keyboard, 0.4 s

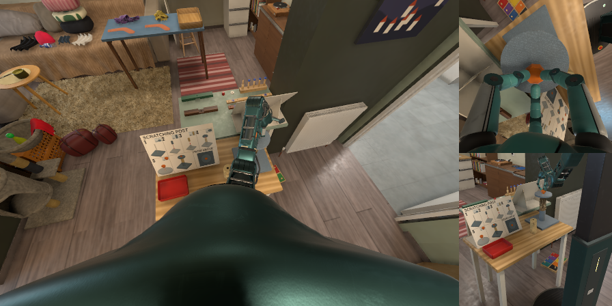R 151 652 499, 0 100 -1, -74 -1 -68, 21, tips 0 -20 151, 16 9 151, -16 10 151. Base. Camera 971, 0 87 50, 100 0 0

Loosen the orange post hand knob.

> r1 e50 z8 thumb 0 -7 2 index 10 6 4 middle -9 5 4
